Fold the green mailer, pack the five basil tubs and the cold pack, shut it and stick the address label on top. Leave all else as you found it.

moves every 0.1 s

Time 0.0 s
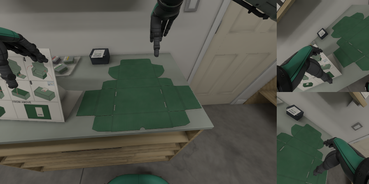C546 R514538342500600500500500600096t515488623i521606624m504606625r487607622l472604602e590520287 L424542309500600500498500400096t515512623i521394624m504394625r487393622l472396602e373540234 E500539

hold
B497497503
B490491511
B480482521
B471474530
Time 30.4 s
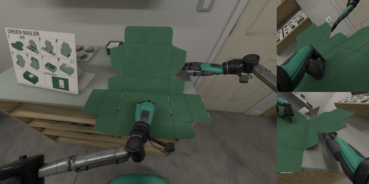C546 R577592358465592517418461542028t557603575i527643596m504650606r483645597l460623585e615558260 L515605321518572567483569430000t521455580i516445627m506456574r490459566l478461560e418595255 E500539

R526495489497523494500
R519496491497519495500 Li503517493
R513498494498513497500
R507500498499507499500 Li503518493
hold
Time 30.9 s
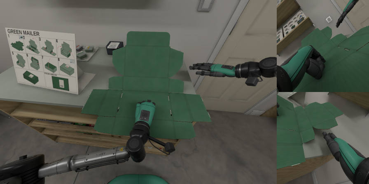C546 R587590354477595522432469567028t556604575i527643596m504650606r483645597l460623585e624550246 L515605321517572567483569430000t521455580i516445626m506456574r490459566l478461560e418595255 E500539

Li503519493
hold
Li503518493
hold
R501502503
R501502504 Lt500505504
hold
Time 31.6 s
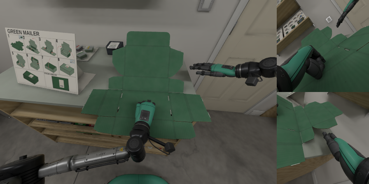C546 R587590354477595522432468567028t556604575i527643596m504650606r483645597l460623585e624551247 L515605321517572567483569430000t521456580i516445626m506456574r490459566l478461560e418595255 E500539

R500502503 Li503518493
hold
Lt499506504
L500502502500500500500
L500506502499500501500
L500505502i503517494
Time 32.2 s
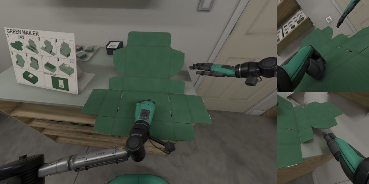C546 R587591354477595522432469567028t556604575i527643596m504650606r483645597l460623585e623551246 L515604320518573566483569429000t521458582i517452624m506456574r490459566l478461560e418595254 E500539

R500499500500500499500 L499498501t499503501i503514494
L499491501t499502501i503515494
L500487501t500499498i502511494
L500488500t500498498i500501499
Li499494502
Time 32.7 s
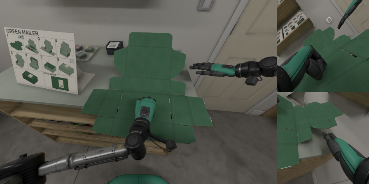C546 R587591354478595522432469567028t556604575i527643596m504650606r483645597l460623585e623551246 L515600320517573566482568429000t521459583i519461621m506456574r490459566l478461560e419594255 E500539

L500499500t500498498i498492503
Lt501498498i499493503
R500501500
L499498501499502501500t500499499i500499501
L498493502497505502500
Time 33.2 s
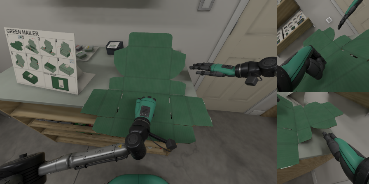C546 R587591354478595522432469567028t556604575i527643596m504650606r483645597l460623585e623551246 L515599321517574565481568429000t521456580i518453624m506456574r490459566l478461560e418594255 E500539

L496486504494509504500e486485514
L495480507491513506500e481477522
L494475508489516507500
L494473508488517507500
L494473508488518507500
